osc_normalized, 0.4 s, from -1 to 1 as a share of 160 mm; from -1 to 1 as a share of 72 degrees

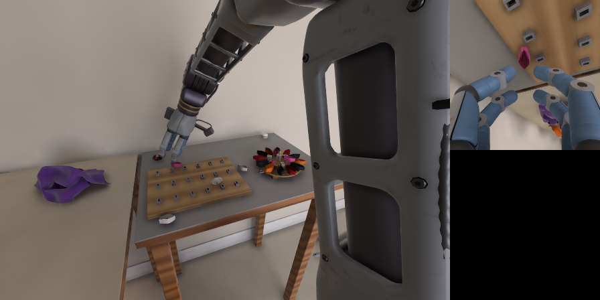R 856 155 70, 20 39 -90, -91 42 -1, 21, tips 19 -19 147, 18 19 147, -18 19 147, -18 -19 147. Base. Head -19 28. Camera 327 160 344, 83 -29 -47, -33 -94 0

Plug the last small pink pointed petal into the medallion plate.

[0.010, 0.007, -0.134, 0.000, 0.000, -0.017, 0.58, 0.000, 0.000, 0.000, 0.000, 0.000, 0.000, 0.000, 0.000, 0.000, 0.000, 0.000, 0.000, 0.000, 0.000, 0.000, 0.000, 0.000]
